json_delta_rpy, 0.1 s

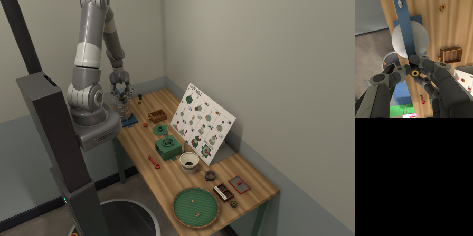R 376 303 1005, 0 0 -100, 91 -41 1, 20, tips 0 -19 175, 30 -3 172, 0 24 178, -30 13 177. Camera -253 -948 1863, 52 61 -60, 76 -65 -1

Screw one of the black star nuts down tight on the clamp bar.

{"arm": {"position": {"x": 0.6, "y": 0.1, "z": 0.0}, "rotation": {"roll": 0.2, "pitch": 0.1, "yaw": -2.3}, "grip": 0.03}}
